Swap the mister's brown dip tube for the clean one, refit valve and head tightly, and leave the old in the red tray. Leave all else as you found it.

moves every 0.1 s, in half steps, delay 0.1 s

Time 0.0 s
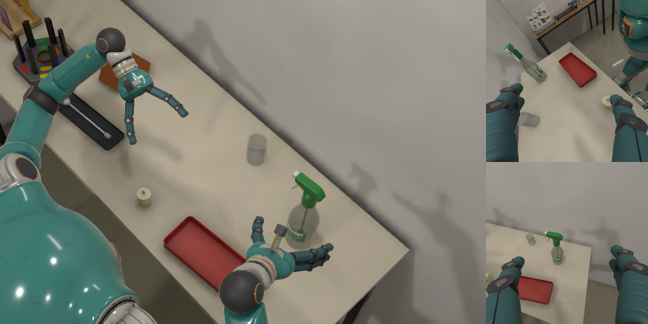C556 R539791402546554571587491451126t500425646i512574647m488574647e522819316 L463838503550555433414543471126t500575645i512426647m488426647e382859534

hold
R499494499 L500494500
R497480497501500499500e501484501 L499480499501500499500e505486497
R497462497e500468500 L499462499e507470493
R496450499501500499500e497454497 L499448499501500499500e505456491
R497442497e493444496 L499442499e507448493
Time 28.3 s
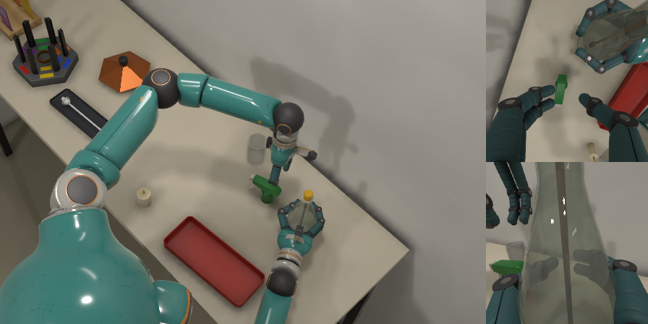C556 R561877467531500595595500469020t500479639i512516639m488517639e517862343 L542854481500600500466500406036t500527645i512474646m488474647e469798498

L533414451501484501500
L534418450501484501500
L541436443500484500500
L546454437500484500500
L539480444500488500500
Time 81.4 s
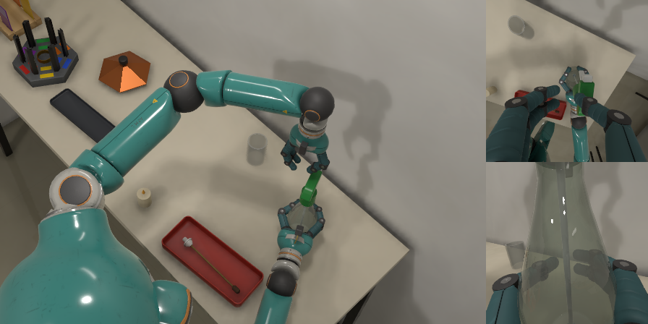C556 R561877467531500595595500469020t500479639i512516638m488517638e517862343 L551826469500600500590500456019t500519645i512482647m488482647e481786488

L523524513499470501500t500495500i500505500m500505500
L543514512500468500500t500495500i500505500m500505500
L560506502500468500500t500496499i500503499m500503499
L569504486500468500500t500488495i500510496m500510496
L573502461503468500500t500482491i500516493m500516493
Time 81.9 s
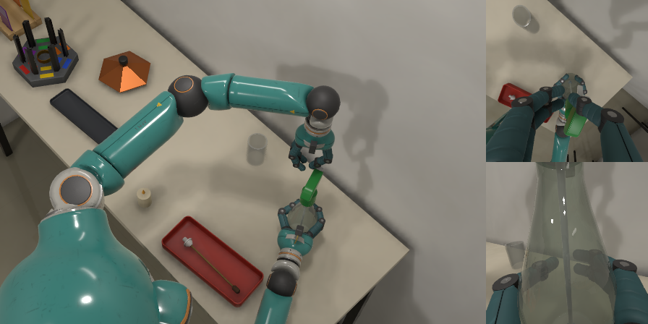C556 R561877467531500595595500469020t500479639i512516638m488517638e517862343 L558830472500600499598500482004t500510645i512489647m488489647e486788484

L566502436503468500500t500486492i500513494m500513494
L538500413501470499500t500508504i500496502m500497502
L503500406500470497500i500495503
L463500413499468499500
L433504434500468500500m500495502
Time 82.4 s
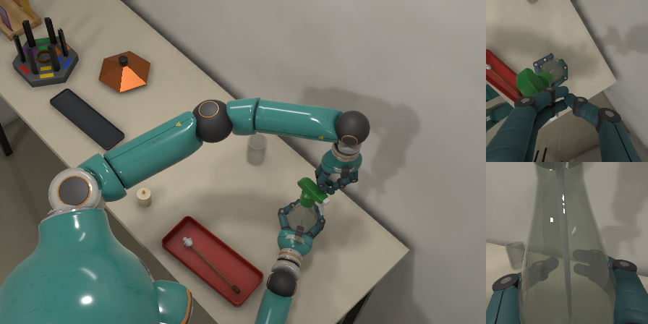C556 R561877466531500595595500469020t500479639i512516638m488517638e516862343 L570830454500600500599500511000t500506644i512493645m488494645e498787468

L410504468499468501500
L404504502499468501500i500495501m500499500
L414502541497466500500i500494502
L434502570499468501500m500501500e430492563
L470500591499468501500
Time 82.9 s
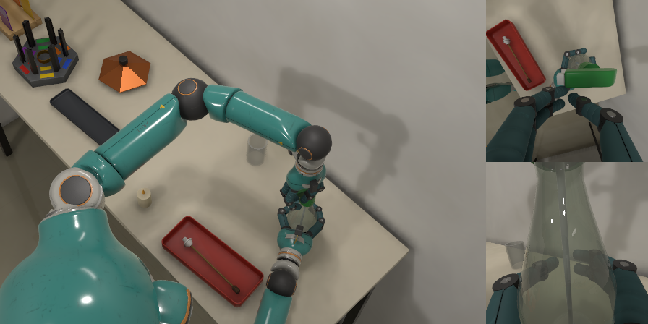C556 R561877467531500595595499469020t500479639i512516638m488517638e516862343 L548831449501600500592499540002t500510645i512492646m488490646e485787485

L504500598499468501500i500499500
L543504587500468503500i500501500
L572504567501468501500t500502501
L592502529501468499500t500503501
L599502495501468499500
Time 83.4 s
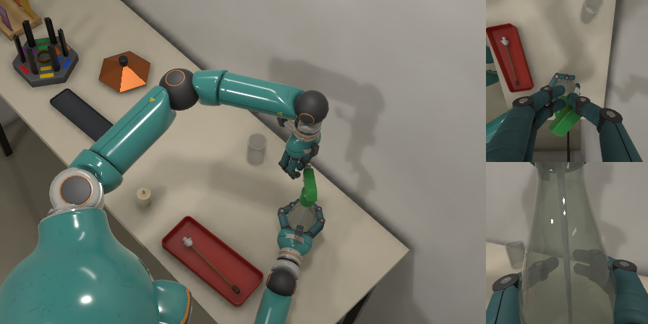C556 R561877467531500595595500469020t500479639i512516638m488517638e517862343 L552831471499600499576501565002t500509645i512490647m488491647e481787488

L585502456501470499500
L564500426501470499500t500499500
L530502406501468499500t500499500
L496502402501468499500
L456502417501468499500
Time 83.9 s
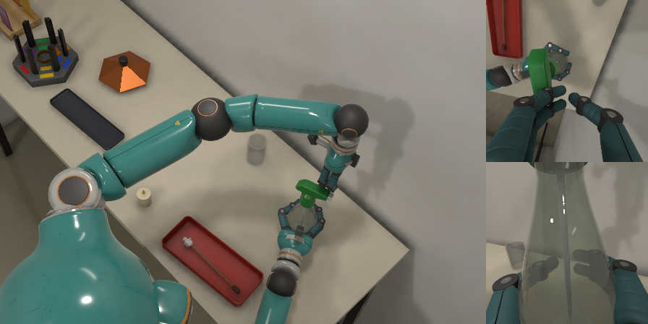C556 R561877466531500595595500469020t500479639i512516638m488517638e517862343 L570831459500600500554501584001t500511646i512493646m488492646e498787469

L428502443500468500500
L421504475497468500500i500496501
L431502502497468500500i500496501
L448502516499468501500i500497501
L468500517499470501500i500499500
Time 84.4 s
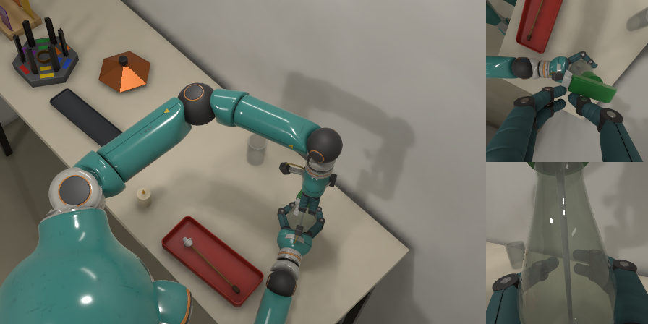C556 R561877467531500595595499469020t500479639i512516638m488517638e516862343 L554831447501600500527500596002t500510646i512491647m488491647e489786481

L485502514499480501500t500501500i500501500
hold
hold
Lt500503501
L501500501501498501500t500507501i500496500m500496500
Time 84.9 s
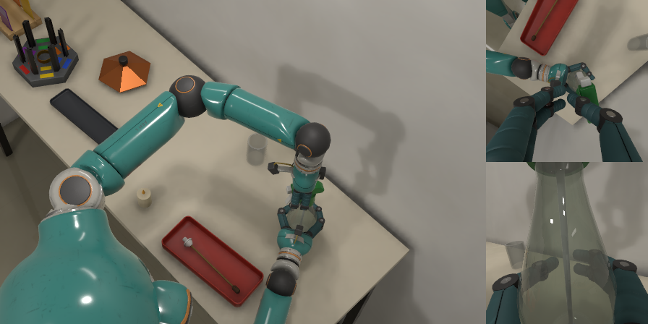C556 R561877467531500595595499469020t500479639i512516638m488517638e516862344 L550831449500600500513500599001t500509645i512490647m488491647e485786484

L508488500500486500500t500518501i500488500m500487500
L517474499500474500500t500526500i500482500m500482500
L519468512500470500500t500526499
L521472530500470500500t500521499
L525484547500468500500t500504500m500496500
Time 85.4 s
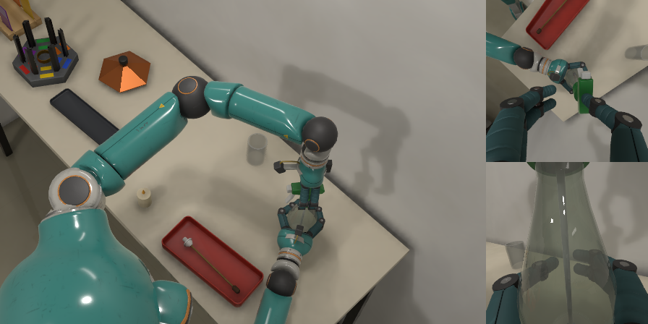C556 R561877467531500595595500469020t500479639i512516638m488517638e516862344 L553826450500600500495500600043t500534645i512474647m488475647e487784482

L527494554500470500500t500494501
L519500536500482500500t500491501
L508500512t500493501
L501500501
hold
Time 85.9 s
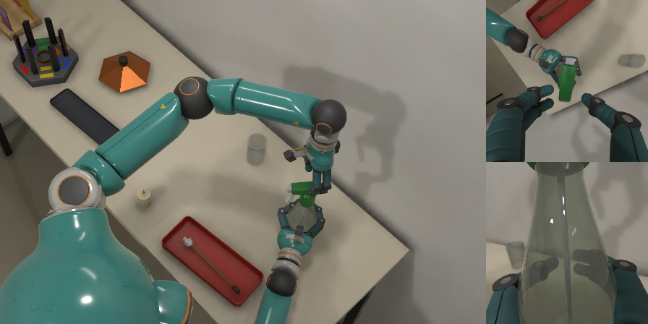C556 R561877467531500595595500469020t500479639i512516638m488517638e517862343 L557824459500600499478500597041t500530646i512472647m488472647e488783480

hold
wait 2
L500512500500504500500t500494500i500506500m500505500
L497522500500508500500
L497532500500512500500t500494500m500505500
L499536499500512500500t500494500i500506500m500505500
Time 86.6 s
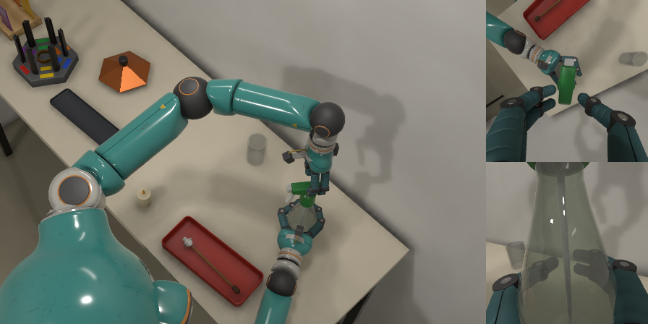C556 R561877467531500595595500469020t500479639i512516638m488517638e517862343 L557827459500600500482500598031t500524646i512477647m488476647e488784481

L500532500t500494500i500506500m500505500
L500522500t500494500i500506500m500505500
Lt500494500i500501500m500505500
L501506501500502500500t500493497i500506498m500504498
L501506501t500481491i500516494m500514495
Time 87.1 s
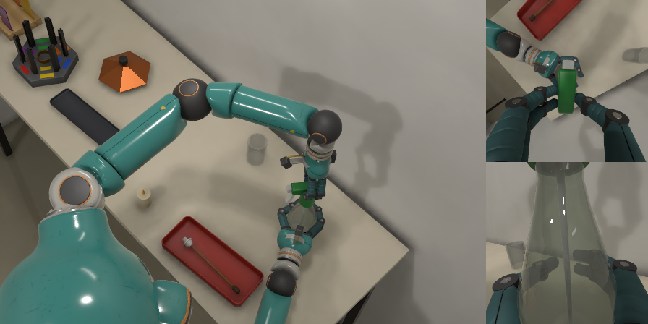C556 R561877467531500595595500469020t500479639i512516638m488517638e517862343 L557833459500600500486500599021t500518646i512480647m488480647e487787482

L500506500500502500500t500471484i500525489m500523490
L500504500500518500500t500469482i500527488m500525489
L501504501500538500500t500469482i500527488m500525489
L501504501501564501500
L500504500501582501500
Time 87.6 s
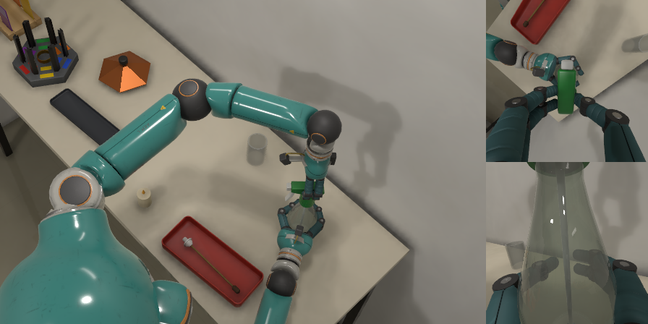C556 R561877467531500595595500469020t500479639i512516638m488517638e517862343 L557833459501600500506500600017t500516645i512481646m488482646e487787483

L500504500500592500500
L500504500500592500500
L500504500501586501500
L500504500501574501500i500530487m500522490
L500504500501564501500
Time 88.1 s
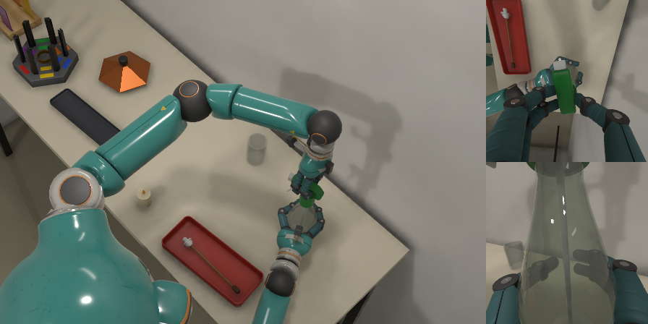C556 R561877467533500594594499467020t500479639i512516638m488517638e515863344 L557833459501600500572500569018t500517645i512479647m488484646e487788483

L499504501500554500500m500520491
L499504501499544501500
L499504501499534501500i500530487
L500504500501526501500
hold
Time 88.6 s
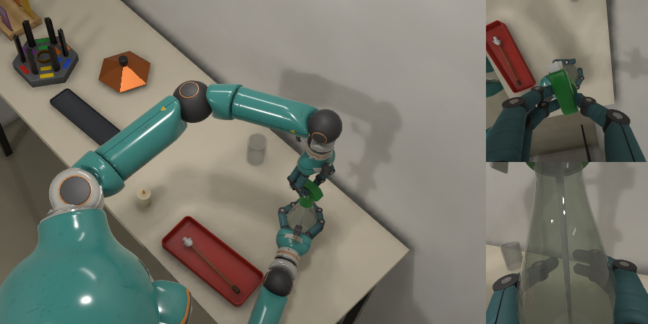C556 R561877466536501593593500464020t500479640i512516638m488517638e512865345 L557833459500600499590500544019t500517645i512477647m488485645e487789482

hold
L500504500500514500500
Rt500522489i500486494m500486494 L499504499500512500500t500475488i500525491m500514494
R494504500t500508497i500495498m500495498 L497504500500504500500t500491497i500509498m500505498
R494500500t500499500i500501500m500501500 L500504500500496500500t500501500i500499500m500499500
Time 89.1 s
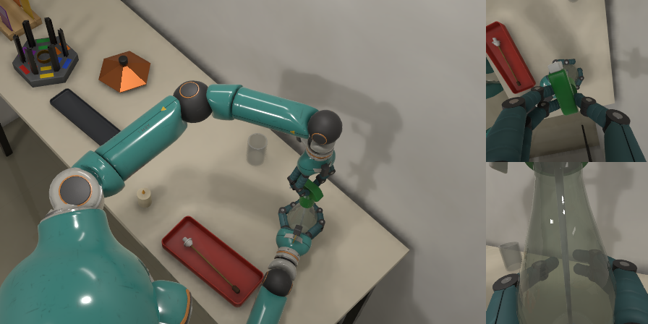C556 R561877466536501593593500464020t500479640i512516638m488517638e511865345 L557833459500600500590500545019t500517645i512477647m488485645e488789482

Rt500499500i500502500m500502500 L500504500500490500500t500502500i500498500m500498500
Rt500499499i500502500m500502500 L500504500500488500500t500503500i500497500m500497500
Rt500499499i500502500m500502500 L500502500500486500500t500503500i500496500m500496500
R497500500t500487503i500517506m500517506 L500498500500484500500t500514500i500489500m500485501
Rt500473504i500529506m500528506 L500480500t500521500i500482499m500478501
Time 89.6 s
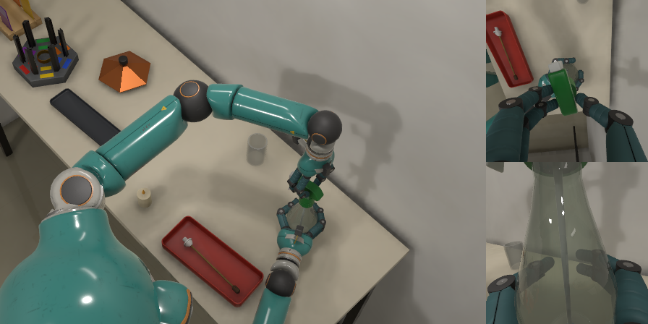C556 R561877467532500595595500468032t500472641i512521639m488522639e515863343 L557833459500600500583500556028t500522645i512473647m488480646e487789483

Rt500461502i500545504m500544504 L499460499t500525500i500478499m500474501
Rt500462500i500539502m500538502 L491444498501500496500i500486499m500481500
Rt500480500i500520501m500520501 L481442497504500487500
Rt500493501i500509501m500509501 L468464493506500478500
R497502497t500499501 L456490490507500471500
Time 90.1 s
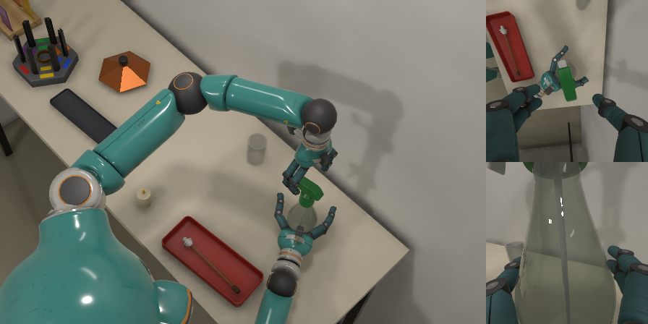C556 R561877466531500595595500469123t500428644i512569646m488568646e516862343 L554821458507600502581493559079t500548646i512452647m488453647e485783484

R493502483 L450504487508500467500
R488500462t500500501 L450504487507500466500
R484498440t500501500 L451506486507500468500
R481496429 L451506486507500468500
R477490423 L448506486508502467500
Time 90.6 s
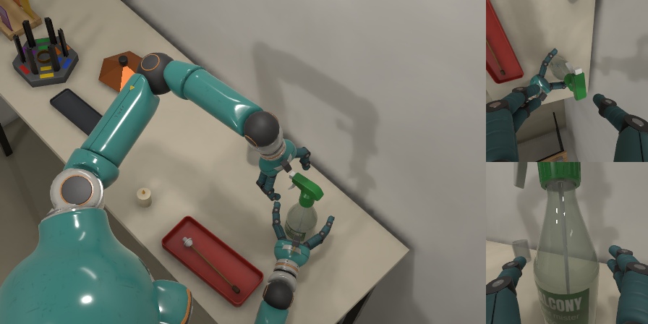C556 R558876457531500595595500469125t500428646i512571647m488571647e514868335 L542821455537592510574464558080t500549646i512452646m488452647e467783497

R476484419 L450508487508502467500e435494525
R476478425 L454506488505500470500
R479474430 L460506488504500474500
R484478448e475516456 L470506492505502480500
R490486467 L480504495504502487500
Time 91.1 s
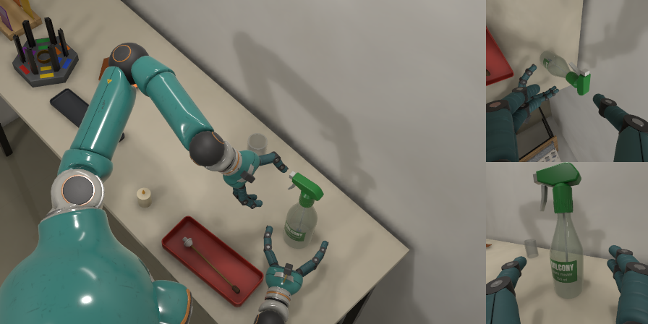C556 R551871437531500595595500469125t500429645i512571647m488571647e506876315 L530822452562577515560441554080t500549646i512452646m488452647e451782503

R495494485 L490502496
R498498496 L499500499501500499500
hold
hold
hold
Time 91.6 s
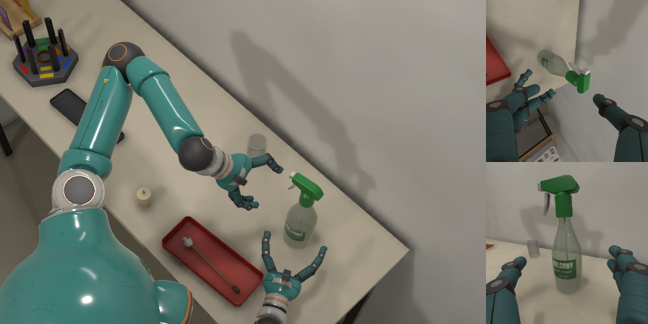C556 R550869434531500595595500469125t500429645i512571647m488571647e503877311 L529823452565574516558438553080t500549646i512452646m488452647e449783504

hold
hold
hold
hold
hold
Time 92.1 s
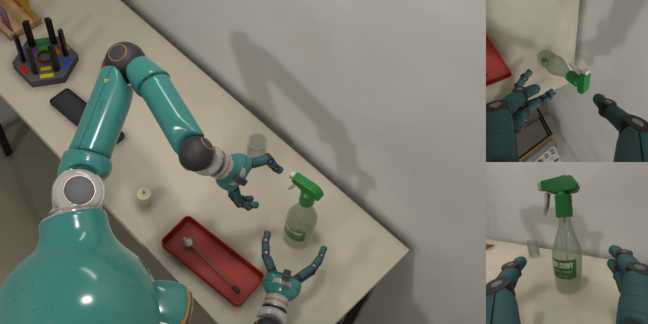C556 R550869434531500595595500469125t500429645i512571647m488571647e503877311 L528823452565574516558438553080t500549646i512452646m488452647e449783504

hold
hold
hold
hold
hold
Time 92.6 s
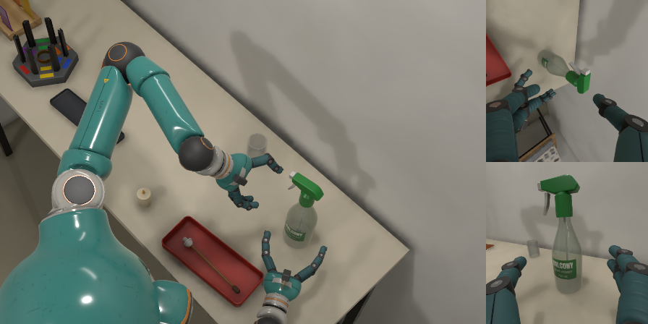C556 R550869434531500595595500469125t500429645i512571647m488571647e503877311 L528823452565574516558438553080t500549646i512452646m488452647e449783504

done
